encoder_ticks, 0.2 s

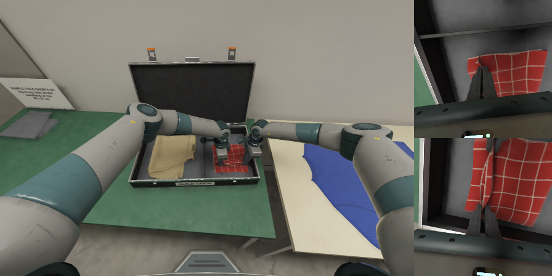R joints 69 34 -103 79 -97 61 -48, 621 -216 41, -6 10 -99, 100 9 -5, 9. L joints 75 -2 -118 63 93 -57 -18, 609 -76 44, -4 -5 -100, 100 8 -5, 3. Torso joints 886. Base. Head 0 49. Camera 136 -2 808, 66 0 -75, 0 -100 0
2833,2430,878,2943,946,2739,1506,9,2906,2025,706,2761,3101,1397,1838,3,886,0,0,2048,2048,2602

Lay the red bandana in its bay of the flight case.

2832,2435,877,2954,942,2738,1512,23,2909,2028,703,2774,3098,1399,1850,17,886,0,0,2048,2048,2601
